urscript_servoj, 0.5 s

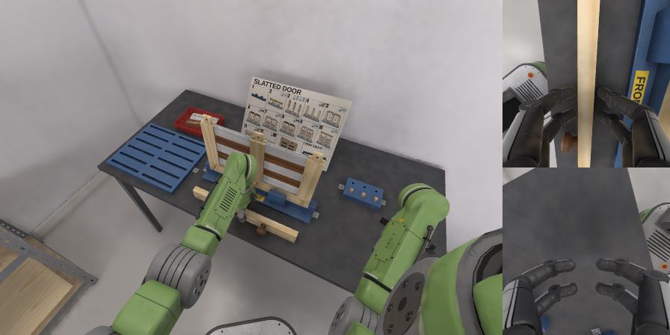R joints 46 -23 47 88 119 140 -47, 300 -464 812, -5 -11 -99, -58 82 -6, 25, tips 18 -20 131, 18 20 131, -18 20 130, -18 -20 131. L joints -29 10 47 34 144 110 -42, 515 -43 766, 0 0 -100, 82 -57 0, 31, tips 18 24 146, 18 -23 147, -18 -22 147, -18 23 147. Torso joints 692. Base. Head -9 52. Camera 107 -13 1532, 61 -9 -78, -15 -99 0
servoj([0.7995, -0.4013, 0.8163, 1.5305, 2.0791, 2.4463, -0.8244]) # right
rq_move(205) # right
set_thumb([0.018, -0.020, 0.131]) # right
set_index([0.018, 0.020, 0.131]) # right
set_middle([-0.018, 0.020, 0.130]) # right
set_ring([-0.018, -0.020, 0.131]) # right
servoj([-0.5069, 0.1729, 0.8163, 0.5953, 2.5154, 1.9240, -0.7260]) # left
rq_move(192) # left
set_thumb([0.018, 0.024, 0.146]) # left
set_index([0.018, -0.023, 0.147]) # left
set_middle([-0.018, -0.022, 0.147]) # left
set_ring([-0.018, 0.023, 0.147]) # left
set_torso([0.692])
set_base([0.000, 0.000, 0.0000])
set_head([-0.1497, 0.8999])

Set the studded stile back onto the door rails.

set_thumb([0.018, -0.021, 0.130]) # right
set_middle([-0.018, 0.019, 0.131]) # right
rq_move(247) # left
set_thumb([0.018, 0.012, 0.146]) # left
set_index([0.018, -0.011, 0.145]) # left
set_middle([-0.018, -0.013, 0.145]) # left
set_ring([-0.018, 0.012, 0.145]) # left
set_base([0.000, 0.000, 0.0002])
